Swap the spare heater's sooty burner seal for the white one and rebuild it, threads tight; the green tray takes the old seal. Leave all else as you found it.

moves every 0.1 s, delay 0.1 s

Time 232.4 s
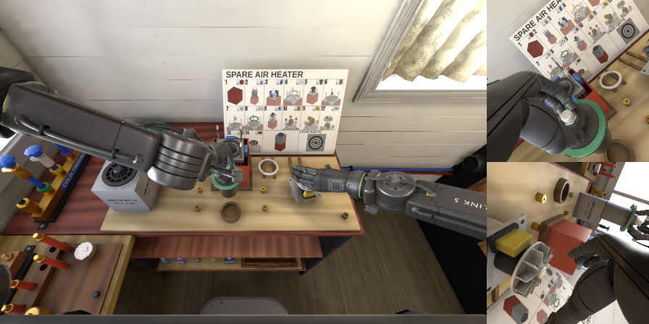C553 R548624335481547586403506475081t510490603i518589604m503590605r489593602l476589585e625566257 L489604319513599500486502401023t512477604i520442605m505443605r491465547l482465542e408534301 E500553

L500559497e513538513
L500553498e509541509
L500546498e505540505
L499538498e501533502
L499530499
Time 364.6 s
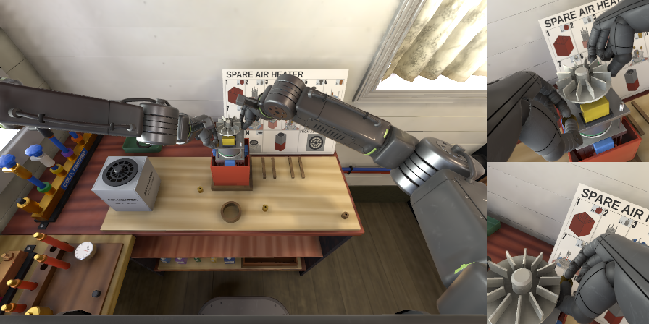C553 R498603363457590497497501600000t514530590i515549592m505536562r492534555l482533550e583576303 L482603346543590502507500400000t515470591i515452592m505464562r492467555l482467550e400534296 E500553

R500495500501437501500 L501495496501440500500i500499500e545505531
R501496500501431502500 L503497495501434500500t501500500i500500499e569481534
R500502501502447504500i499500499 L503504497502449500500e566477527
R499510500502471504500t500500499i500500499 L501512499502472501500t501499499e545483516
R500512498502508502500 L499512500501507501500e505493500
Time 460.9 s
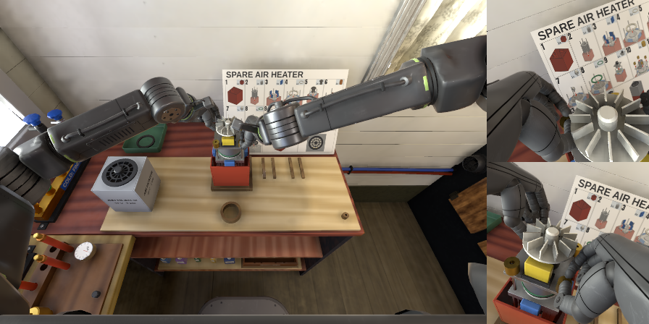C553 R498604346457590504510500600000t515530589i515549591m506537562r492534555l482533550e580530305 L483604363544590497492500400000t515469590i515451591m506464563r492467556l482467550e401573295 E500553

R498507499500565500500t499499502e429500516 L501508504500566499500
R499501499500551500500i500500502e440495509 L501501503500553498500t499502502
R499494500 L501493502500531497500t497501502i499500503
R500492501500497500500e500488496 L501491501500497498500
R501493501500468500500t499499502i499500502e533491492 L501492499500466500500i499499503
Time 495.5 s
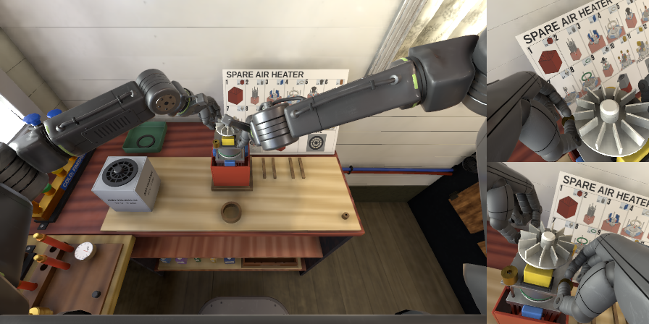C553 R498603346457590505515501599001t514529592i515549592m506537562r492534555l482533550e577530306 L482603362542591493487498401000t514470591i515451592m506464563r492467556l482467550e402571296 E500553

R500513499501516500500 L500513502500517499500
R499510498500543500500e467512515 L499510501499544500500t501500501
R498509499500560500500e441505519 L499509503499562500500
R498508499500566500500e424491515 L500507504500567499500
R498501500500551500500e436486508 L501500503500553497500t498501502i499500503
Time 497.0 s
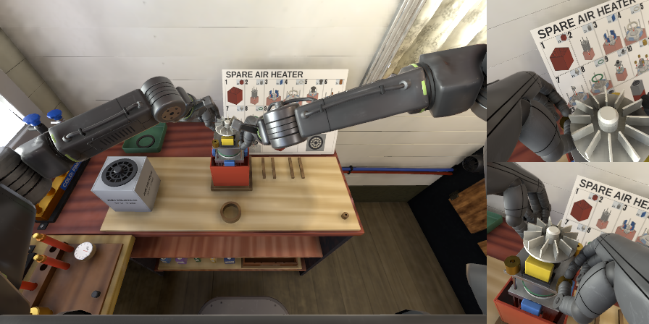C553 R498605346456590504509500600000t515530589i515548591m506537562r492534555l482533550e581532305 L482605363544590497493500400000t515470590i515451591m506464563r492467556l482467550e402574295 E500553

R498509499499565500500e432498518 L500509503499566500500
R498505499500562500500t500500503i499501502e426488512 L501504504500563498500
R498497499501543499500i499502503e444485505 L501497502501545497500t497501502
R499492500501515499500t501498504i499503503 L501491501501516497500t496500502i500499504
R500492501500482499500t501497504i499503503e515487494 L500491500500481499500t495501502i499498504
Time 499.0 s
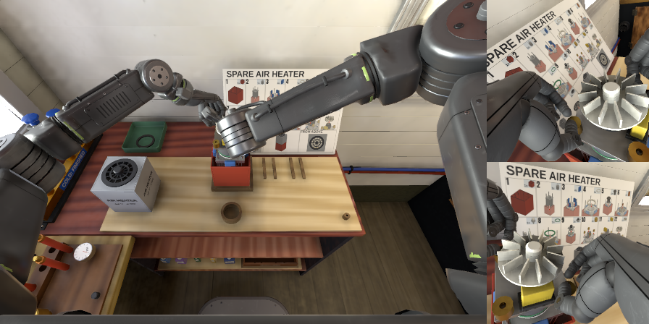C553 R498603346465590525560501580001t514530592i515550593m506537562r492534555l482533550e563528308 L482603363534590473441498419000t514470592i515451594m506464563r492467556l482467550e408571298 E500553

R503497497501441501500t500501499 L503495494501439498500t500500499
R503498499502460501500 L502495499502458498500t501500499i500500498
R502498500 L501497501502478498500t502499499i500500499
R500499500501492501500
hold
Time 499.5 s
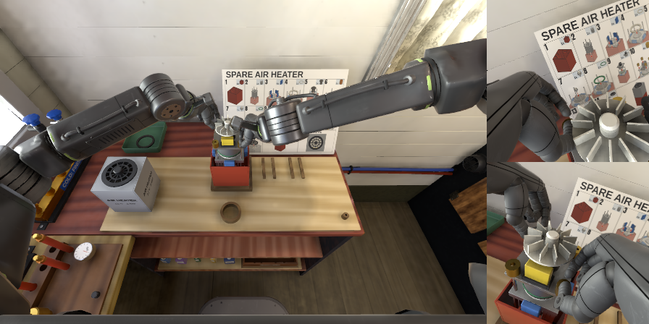C553 R498603346456590501503500600000t514530591i515549592m506537562r492534555l482533550e582530304 L482603363544590499500499400000t513470591i515451592m506464563r492467556l482467550e402573295 E500553

Lt502500500
L501499499t502500500
Rt501497500i500502500 Lt502502500i500498500
R501499499500502501500t500492500i499507500 L501499499500503499500t502509500i499492500
R501499499500504501500i499507500 L500499499501507499500t502510500
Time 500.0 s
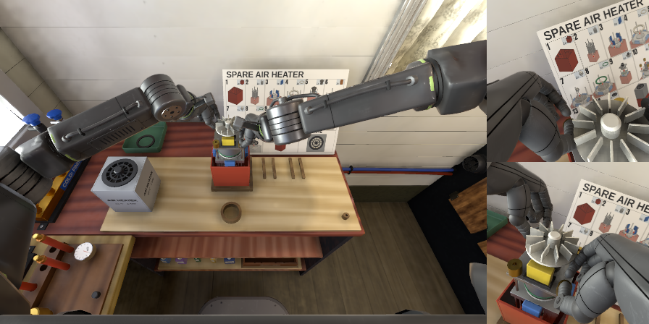C553 R498603346456590501502500600002t514529591i515550592m506537562r492534555l482533550e583531303 L482603363544590500501499400001t514471590i515450592m506464563r492467556l482467550e402573295 E500553

R501499498500506502500 L500499498501511498500t502511500
R501499497500506503500 L500499497501513498500t502510501
R501502497 L500501497500510498500
R501505498 L500504498t501504500
R501509499 L500508499t501501499
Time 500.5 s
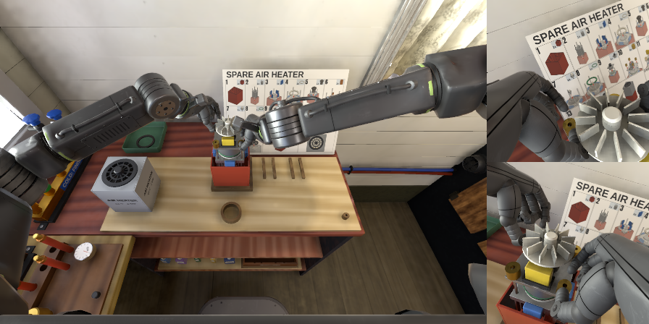C553 R498603346453588503508500600012t514522591i514557592m506537562r492534555l482533550e583532304 L482603363546589494487500401017t516482591i514443592m506464563r492467556l482467550e401573294 E500553

R500511499500501500500 L500511499t499497500
R500511499 L500511499t499495500
R500509499 L501509499
R501506499 L501506499t499497500
hold
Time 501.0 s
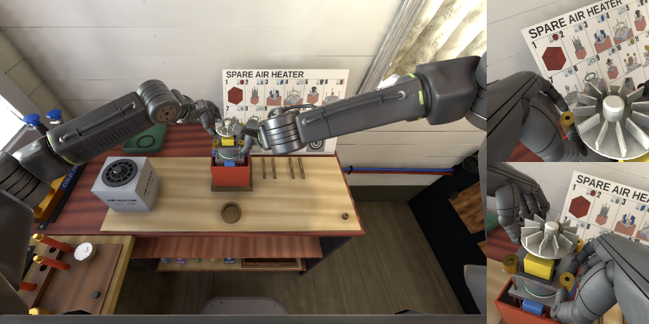C553 R498607346453588504509501600012t514522591i514557592m506537562r492534555l482533550e583536305 L482607363546588493486500401013t515479590i514443592m506464563r492467556l482467550e401575293 E500553

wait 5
R500499499
hold
hold
Rt501505500i501495500 Lt500497500i501505500
R500499499
Ri500495500 Lt500497500i500505500
Rt500498500i501495500 L500499499500501500500t500500501i500505500
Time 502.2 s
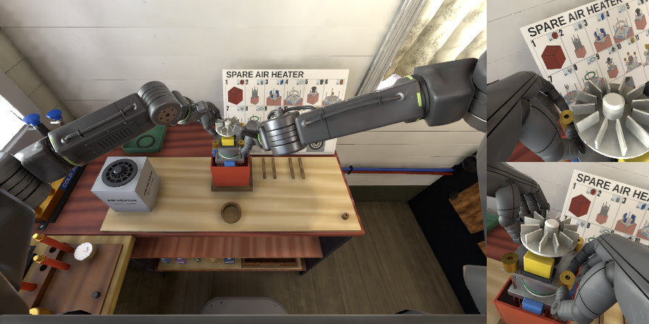C553 R498607346453588504509501600007t515525591i515553592m506537562r492534555l482533550e583536305 L482607363546588493486500401009t514476590i515446592m506464563r492467556l482467550e401575293 E500553

R500499499500501500500t500503498i501495498 Lt500502500i501505500
R500500499500503500500t501514492i503486491m500500498r500500498l500500498 L500500499500503500500t501492496i502509495m500500499r500500499l500500499
R500499498500509500500t503524485i505479484m500500497e493500503 L500500498500510500500t502481489i504517487m500500497r500500497l500500498
R500499497501516500500t504525483i505478482r500500497 L500499498500518500500t504473483i505522480l501500498
R500499497501523500500t504527482i505476481m500500497l501500498 L500499499500526500500t503475484i505522481m500500497l501499498
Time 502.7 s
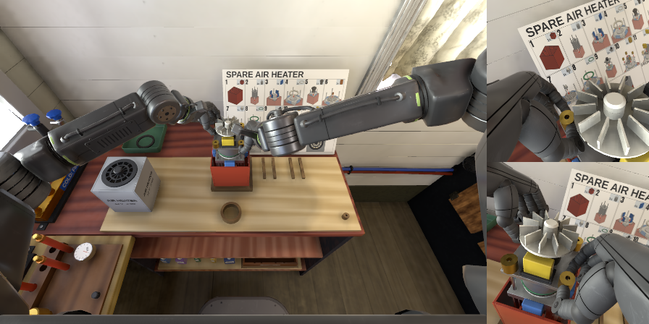C553 R498607346454588505512501599005t514526590i515551592m506537561r492534554l482533549e582536305 L482607362546588491483499402006t515475590i515450592m506464561r492467555l482467549e401575293 E500553

R500499497501528500500i506476480m500500497r500500498e475504510 L501499499500530500500t503474483i506524481m500500497r500500498l501499498
R501500498500530500500r500500498l501500498 L501499499500533500500t502474482r500500498
R501500498500531500500i506475478m500500497r500500498l500500498e468502510 L501499499500534500500m500500497r500500498l500500498
R501500498500530500500e464495508 L502499499501534499500r500500498l500500498
R501500498500530500500t508524484i506475479m500500498r500500498l500500498e459487506 L502499498500534499500
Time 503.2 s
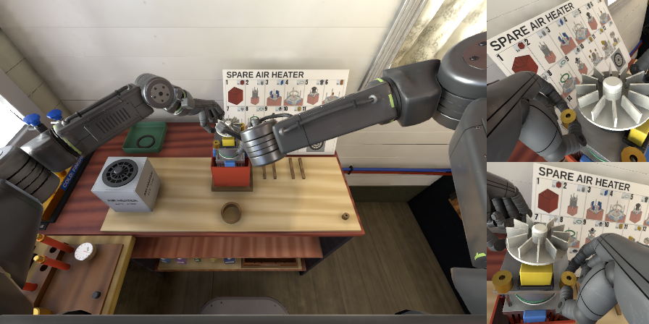C553 R498607346458588522547500588004t511527590i516551593m506537556r492534551l483533546e574538309 L482608362538589474446499416004t518473591i515449592m506464557r492467551l483466546e405574296 E500553

R501500498500527499500m500500498r500500498e458483503 L502499498500531499500t499476482i506523482m500500498r500500498l500500498
R501500498500524499500e461482501 L502499498500526500500t499477483i506523483m500500498r500499498
R501500498500516500500e472486499 L501499498500518500500t498478483i505522484l500499499
R501500498500509500500t508523485i505476480m500501499r500501499l500501499 Lt498478484m500499498l500499499
L501499497t498479484i505522485r499499499
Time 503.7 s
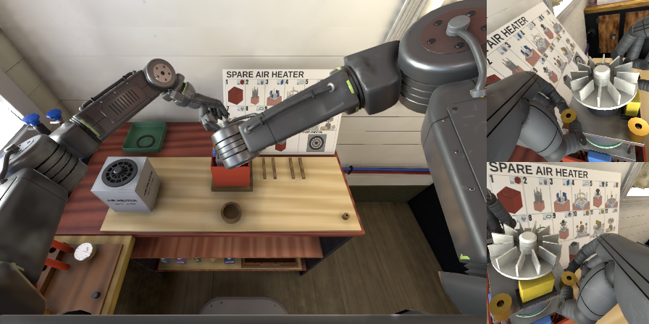C553 R498607346469588535574500567004t511527590i515551593m506537554r492533549l482533544e559531310 L482607362526588461417500444004t518473592i515449592m506463554r492466548l482466544e415574302 E500553

hold
R502500499 Lt498479485i505521485
Ri505476480r499501499l500501499 Lr500499499
Rt505513494i502486491r500501500 Lt498489494i502512494
R501500499t500501500i500499500r500499500l500499500 L500499498t501500500i500501500r500501500
R501500499500499500500t500499500i500501500r500499501l500499501 L500499498500499501500t500501500i500499500r500501501
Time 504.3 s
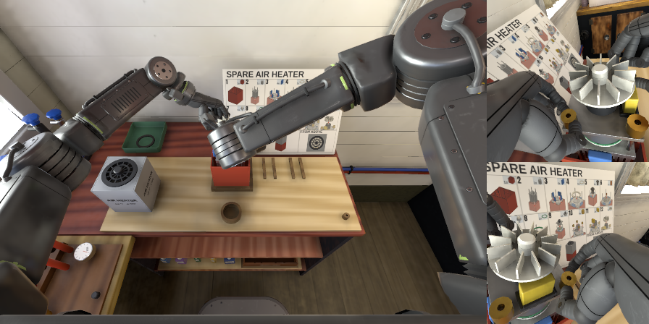C553 R498607346470588536576500564005t511527590i515551593m506538553r492535547l482535543e557530309 L482607362525588460416500447005t518473592i515449592m506462553r491465547l482465543e416574303 E500553

R501500499500498500500t500498500i500502500 L500499498500497500500t500502500i500499500
R501500500500492500500t500498500i500503500 L500500499500491500500t500502500i500498500
R501500500500483500500t500497500i500503500 L500500499500481500500t500503500i500498500
R501499500500472500500t501495501i499505499m500499503r500500502l500500501 L499500498500468501500t498504499i499495499m500501504r500500502l500500502
R501499499500462500500t503495500i499503499m500500505l500500503e546505494 L500499497500457501500t497503499m500501506r500501505l500501502
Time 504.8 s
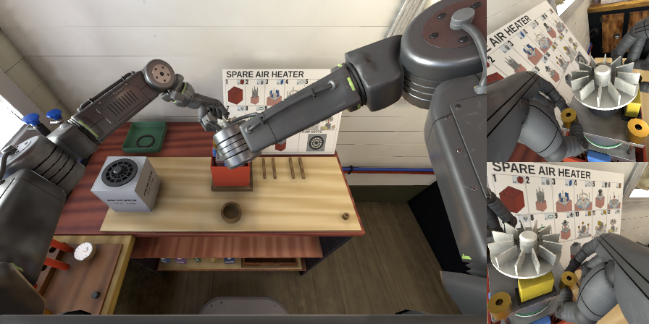C553 R498607346466589532569500572010t511524590i515555593m506538553r492534548l482534544e559530309 L482607362529588464423500436010t518477592i515446592m506463553r492466548l482465543e413574301 E500553

R501499499500457501500t503499500m500500505r500501504e557515492 L500498496500452500500t497501499i500498499m500502506l500502505
R502499499500457501500m500500505r500500503l501498503 L501498496501453499500m500500505l500501503
R502499500501465501500m500499504l501499504 L502498497501462498500t498499500m500500504r500500502
Rm500499504r500500502 L502498498501476498500r500500502l500500501
R501499499r500500502l500500501 Ll500500501
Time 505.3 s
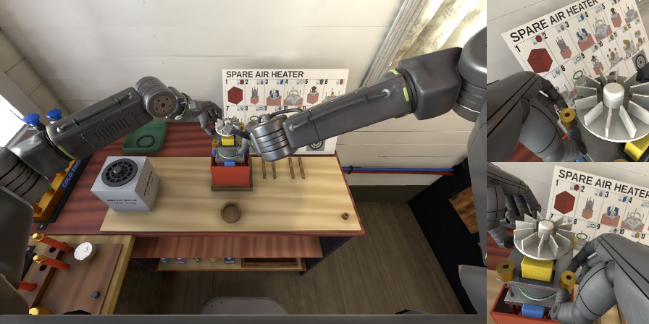C553 R498607346455589511523500597013t514522590i514557592m506537560r492534553l482532549e577533306 L482607362544589487472499404012t515478591i514443591m506464561r492467553l482467547e401573294 E500553

Rl500500501
R500499499500499500500r500500502 Lr500500501l501500501
Ll501500501
Ll501500501
Rt501502500i500496499 Lt500497500i500502501l500500501
Rt501505500i501494499 Lt500495500i500504501l500500501
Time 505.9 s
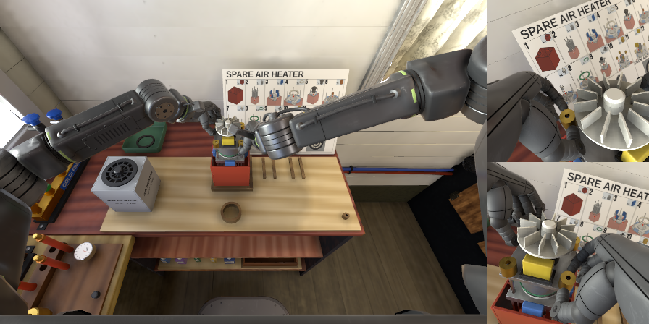C553 R498607346454588508518500598012t514522590i514557592m506536562r492534555l482532550e580533305 L482607362545588490478500402012t514478591i515443591m506464562r492467555l482467549e401573294 E500553

Li500505500
Ri500495500 Lt501498500i501505500
Rt500502498i500496498 Lt500503500i501505500
Rt502513493i503486491m500500498r500500498l500501498 L501499499500501500500t501497497i501505497
R501500499500502500500t503523486i505478483m500500497l501500498 L501499499500503500500t502485491i503515490m500500498r500499498l500500498
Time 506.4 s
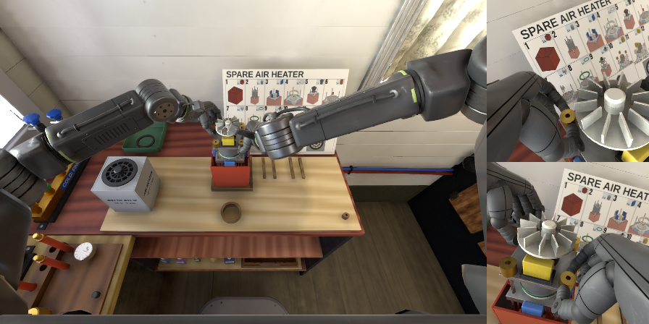C553 R498607346454588508518500598006t514525590i515552592m506536562r492534556l482532550e580533305 L482607363545588490478500402007t514476591i515449593m506464562r492467555l482467550e401573294 E500553

R501499498500508500500t504526483i506477481r500500497 L501499498500509500500t503475484i505521483m500500497r500500497
R501499498500515500500i506475481m500500497l501500498 L501499498500516500500t504474482i506523481l501500498
R501500498500521500500t504527482i506475480m500500497r500500498 L501499499500523500500t504473481i506525480m500500497r500500498l501499498
R501500498500525500500r500500498l500500498 L502499499500528500500t503473481m500500497r500500498
R501500498500527500500i506474478m500500497r500500498l500500498e475505509 L502499498500530500500r500500498l500500498
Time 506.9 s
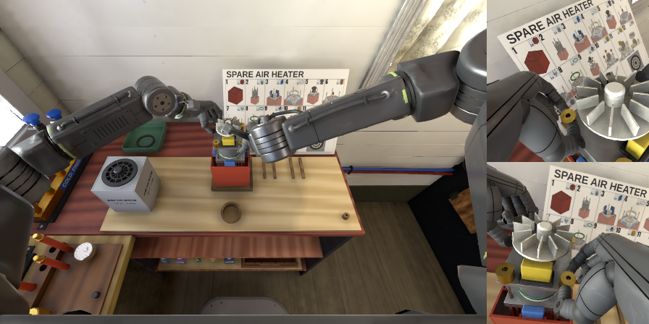C553 R498607346456588515533500594005t513527590i515552592m506536558r492534552l483533547e577534307 L482607362543589481461499408005t517474591i515449591m506464558r492466552l482466547e402573294 E500553

R502500498500527500500 L502499498500531499500m500500497r500500498l500500498
R502501498500527500500m500500497r500500498l500500498e466496507 L503499498500531499500
R501501498500527500500e464492505 L503499498500531499500m500500498r500500498l500500498
R501500498501525499500e464488503 L503499497500528500500
R501500498500522499500t509524484m500501499r500501498l500501499e467488501 L502499497500524500500m500499498r500499498l500499498
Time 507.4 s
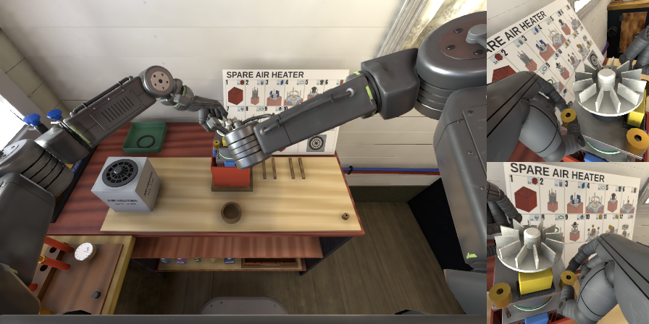C553 R498607345464588530565501576004t510528589i516552593m506536554r492534549l482533544e566534309 L482608362532588466427500432005t517473591i515448592m506464554r492466549l482466544e409574299 E500553

R502500499500515500500 L502499497500517500500
hold
Lt500475481i506526480r500499499
hold
Rt511524485i506474477r499501499l500501499
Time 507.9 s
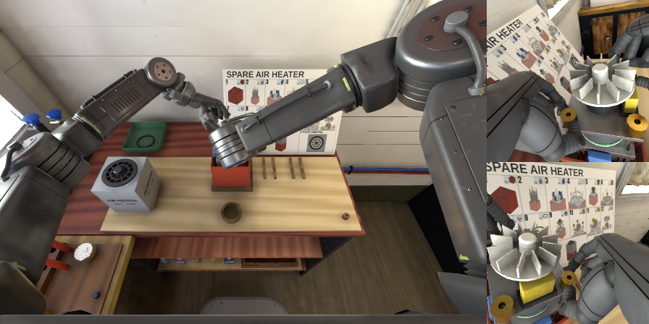C553 R498607345469588535576501565004t509529589i516552593m506537553r492535548l482534544e558531309 L482607362526588461416501446005t517473591i515448592m506463553r492465548l482465543e415573302 E500553

hold
Rt506513494i502484490 Lt499486492i503515492
R502501500t500500499i500499500r501499501l500499501 L501499498500500501500t501500500i500501500
R501501500500499500500t500499500i500501500l500499501 L500499498500499501500t500501500i500499500
R501501500500498500500t500498500i500502500 L500499498500497501500t500502500i500498500
R501500500500491500500t500498500i500503500e506498499 L500499499500490501500t500502500i500498500
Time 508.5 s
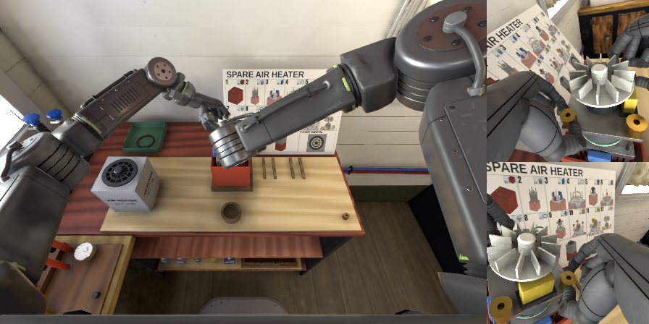C553 R498607346469588535576500565005t509527588i516553593m506537553r492534548l482534543e558531310 L482607362526588461416500445007t517474592i515446592m506463553r492465547l482465543e415573303 E500553

R501500500500481500500t500497500i500503500 L500500499500479500500t500503500i500498500
R501499500500468500500t500496500i500504500 L499500498500465501500t499504499i500496499m500501504r500500502l500500502e469498483
R502499500500457500500t499496500e552511493 L499500497500452501500t498503499i500498499m500500505r500501503l500501503
R502499499500452500500t500498500e561517490 L500499496500447500500t498502499i500499500m500500506r500502504l500502505
R503499499500452501500t502500501i499500499m500499504r499500503l500500502 L502498495501448498500t498500500m500500505r500501505
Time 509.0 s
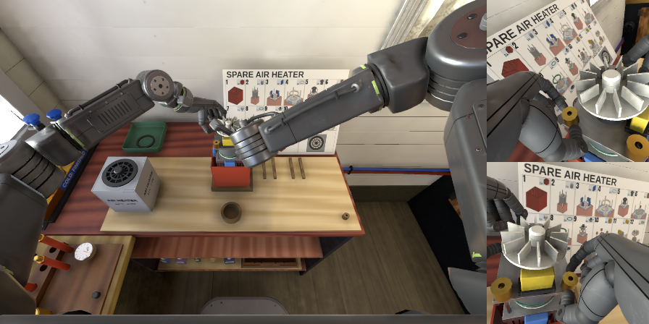C553 R498608346459589522548501588012t508522588i516557593m506537553r492534548l482534544e567530308 L482608362537589474445498416013t516478591i515443591m506463557r492466550l482466545e407573298 E500553

R503499500501461501500t504500502m500499506r499499503l500500503 L503497496501458497500m499500504l500500503
R502498500501476501500t505500502m500499506r500499503 L502497498501474498500m499500503l501500501
Rm500500505r500500504l501499504 Lr500500502l501500501
Ri499500500 Lm500500501l500500501
Rt501500500m499500503
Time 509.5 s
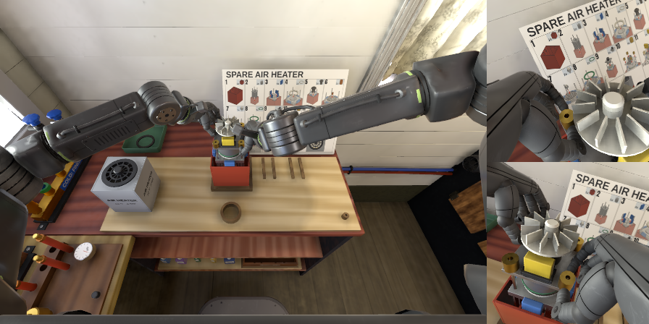C553 R498607346454589504509500600012t513522590i515557592m506536560r492534553l482533548e581534305 L482607362546589493486500401012t515478591i515443592m505463562r492466554l482467549e400571294 E500553

Rr500500502l500500502 Ll500500501
Rt501502500i500497500 Lt500497500i500503500
Rt501505500i501495500 Lt500495500i500505500
Ri501494500 Li500505500
Ri501494500 L501499499i501505500
R500500499t500497500i501494500 L501499499501501500500t500502499i500501499
